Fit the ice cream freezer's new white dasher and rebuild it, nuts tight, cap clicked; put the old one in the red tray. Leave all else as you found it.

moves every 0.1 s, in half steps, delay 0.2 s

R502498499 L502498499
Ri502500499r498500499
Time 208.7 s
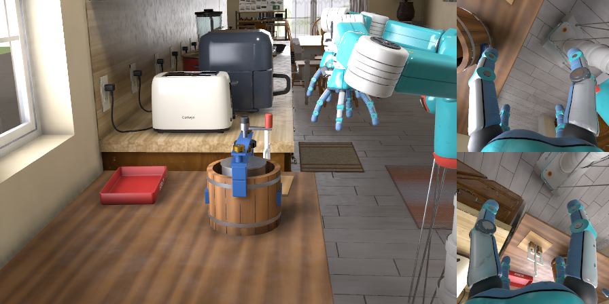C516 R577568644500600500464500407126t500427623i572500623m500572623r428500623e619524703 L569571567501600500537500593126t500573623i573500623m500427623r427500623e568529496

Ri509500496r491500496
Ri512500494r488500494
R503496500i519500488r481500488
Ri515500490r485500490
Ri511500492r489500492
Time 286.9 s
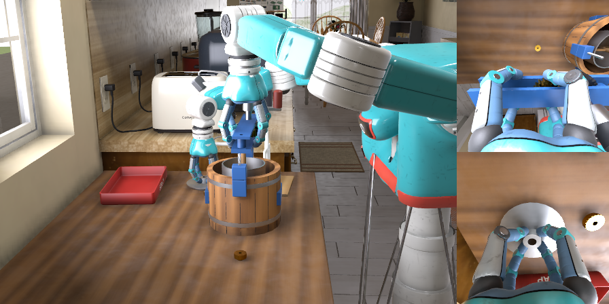C516 R480625623500600500421500439022t500482622i517500622m500517622r482500622e541553659 L507563498500600503440498580047t500530622i530500622m500470622r471500622e542522434

R501496502i480498489m497480489r524498486 Li457499470m502543470r543499470
Ri480498489m497480489r524498486 Li457499470m502543470r543499470
Ri480498489m497480489r524498486 Li457499470m502543470r543499470
Ri480498489m497480489r524498486 Lt500469484i457499470m502543470r543499470
Rt500510495i487498494m498488494r515498492 Li457499470m502543470r543499470
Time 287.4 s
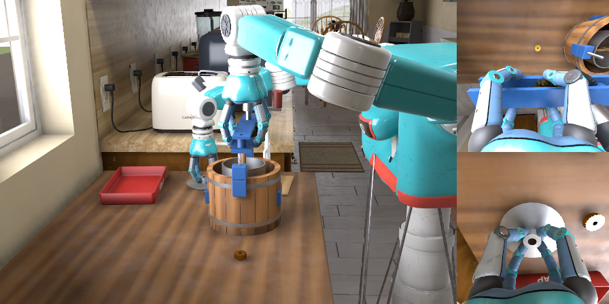C516 R480625623500600500421500439022t500482622i517500622m500517622r482500622e541553659 L507563498500600503440498580047t500530622i530500622m500470622r471500622e542522435

Rt500502499i498500499m500498499r503500499 Li457499470m502543470r543499470
Rt500499500i501500500m500501500r499500500 Li457499470m502543470r543499470
Rt500498500i502500500m500502500r498500500 Li457499470m502543470r543499470
Rt500497500i503500500m500503500r497500500 Li457499470m502543470r543499470
Rt500495500i507500500m500505500r495500500 Li457499470m502543470r543499470
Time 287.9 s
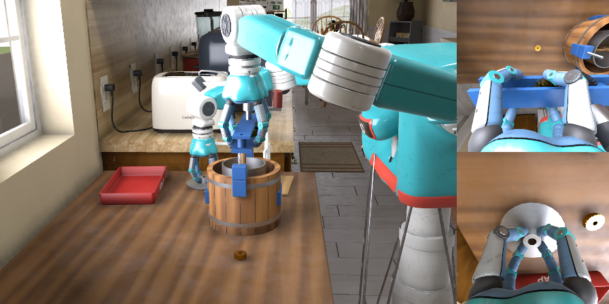C516 R480624623500600500421500439025t500481623i518500623m500519622r480500623e541553659 L507563498500600503440498580047t500530622i530500622m500470622r471500622e542522435

Rt500494500i507500500m500506500r495500500 Li457499470m502543470r543499470
Rt500496500 Li457499470m502543470r543499470
Li457499470m502543470r543499470
Rm500502500 Li457499470m502543470r543499470
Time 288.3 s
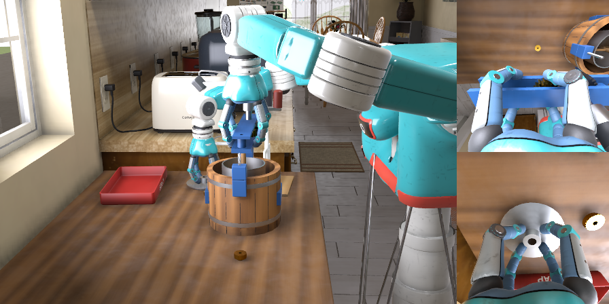C516 R480624623500600500421500439038t500474623i526500623m500525622r474500623e541553659 L507563498500600503440498580047t500530622i530500622m500470622r471500622e542522434

Rm500501500 Li457499470m502543470r543499470
Rm500501500 Li457499470m502543470r543499470
R503496500m500501500 Li457499470m502543470r543499470
Rm500500501 Li457499470m502543470r543499470
R503488500 Li457499470m502543470r543499469
R503470500 Li457499470m502543470r543499469
R502454499 Li457499470m502543470r543499470
R502444499 Li457499470m502543470r543499470
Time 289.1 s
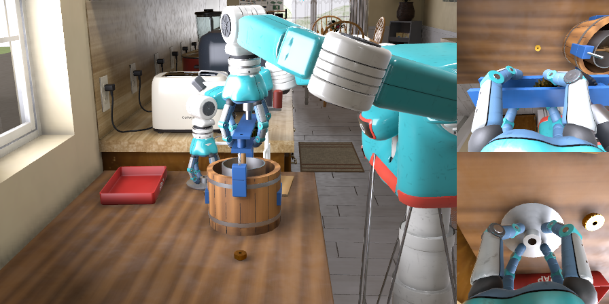C516 R480623623500600500421500439040t500474623i526500623m500527623r474500623e541552660 L507563498500600503440498580047t500530622i530500622m500470622r471500622e542522434

R501432502 Li457499470m502543470r543499469
R501416502 Li457499470m502543470r543499469
R502402499 Li457499470m502543470r543499469
R502396499e502448503 Li457499470m502543470r543499469
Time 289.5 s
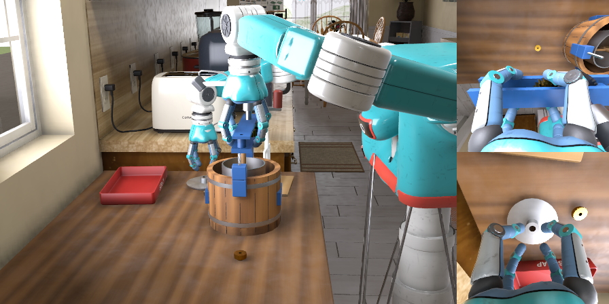C516 R480610623500600500421500439039t500474623i526500623m500526623r474500623e542545661 L507563498500600503440498580047t500530622i530500622m500470622r471500622e542522435

R502396499e504446499 Li457499470m502543470r543499469
R503396500 Li457499470m502543470r543499469
R507396492 Li457499470m502543470r543499469
R513404474498500501500 Li457499470m502543470r543499469
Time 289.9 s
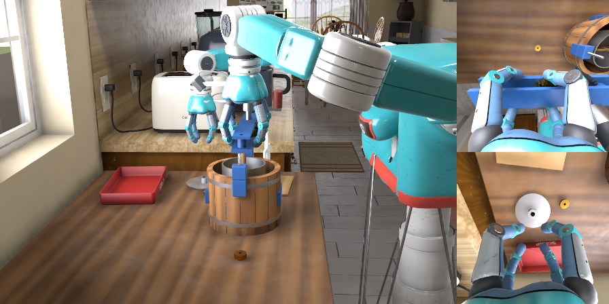C516 R480591623500600500421500439039t500474623i526500623m500526623r474500623e542536661 L507563498500600503440498580047t500530622i530500622m500470622r471500622e542522435

R519420454 Li457499470m502543470r543499469
R529446431 Li457499470m502543470r543499469
R536470413 Li457499470m502543470r543499469
R539488405e484484467 Li457499470m502543470r543499469
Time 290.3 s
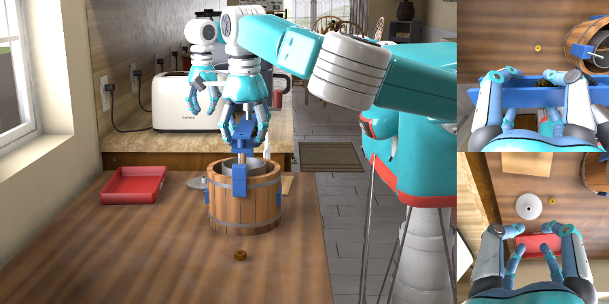C516 R482570618499600500421499439039t500474623i526500623m500526623r474500623e542528659 L507563498500600503440498580047t500530622i530500622m500470622r471500622e542522434

R539496405e480490462 Li457499470m502543470r543499469
R541496406e479494458 Li457499470m502543470r543499469
R539498405 Li457499470m502543470r543499469
R539498405 Li457499470m502543470r543499469
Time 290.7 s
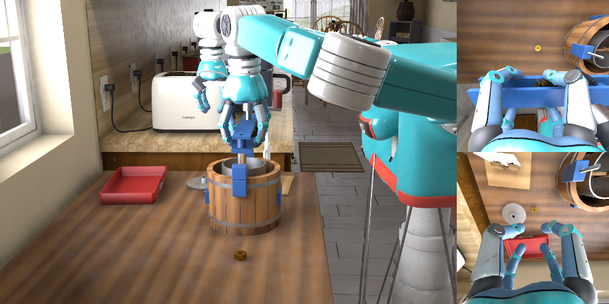C516 R490567598499600500421500439039t500474623i526500623m500526623r474500623e538525652 L507563498500600503440498580047t500530622i530500622m500470622r471500622e542522434

R539496405 Li457499470m502543470r543499469
R542496405 Li457499470m502543470r543499469
R541498406 Li457499470m502543470r543499469
R537500412 Li457499470m502543470r543499469
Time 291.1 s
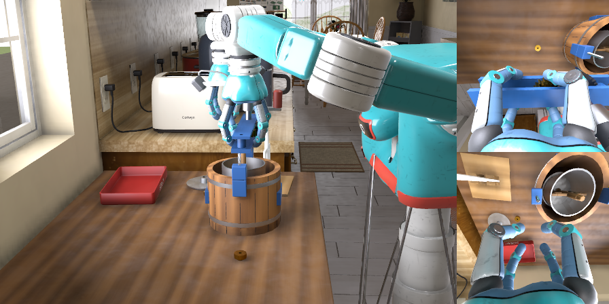C516 R499567577499600500421500439039t500474623i526500623m500526623r474500623e534524640 L507563498500600503440498580047t500530622i530500622m500470622r471500622e542522435

R531506427e490496442 Li457499470m502543470r543499469
R521514453e494500464 Li457499470m502543470r543499469
R511516478 Li457499470m502543470r543499469
R505508493 Li457499470m502543470r543499469
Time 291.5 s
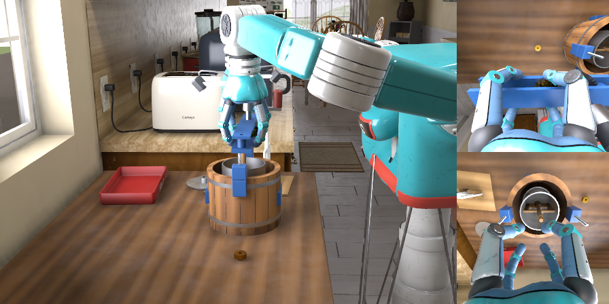C516 R507568556500600500421500439039t500474623i526500623m500526623r474500623e530523624 L507563498500600503440498580047t500530622i530500622m500470622r471500622e542522435

Li457499470m502543470r543499469
Li457499470m502543470r543499469
Li457499470m502543470r543499469
Li457499470m502543470r543499469
